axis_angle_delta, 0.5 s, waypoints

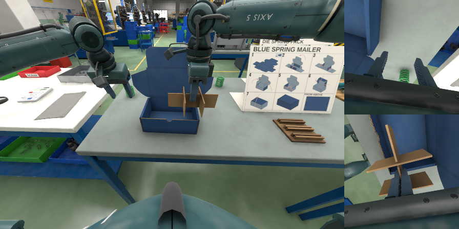R 459 -72 149, 0 0 -100, 100 -6 0, 2. L 508 198 129, 28 -3 -96, 1 100 -3, 58. Base. Head 0 40. Camera 114 0 361, 76 0 -65, 0 -100 0

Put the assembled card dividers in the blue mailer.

right position: 2.2 8.0 0.3; rotation: 0.48 -0.84 -0.26 0.8; gripper: 0.0
left position: 0.0 -0.1 0.0; rotation: -0.95 -0.16 -0.28 0.1
base: 0.0 0.1 0.0
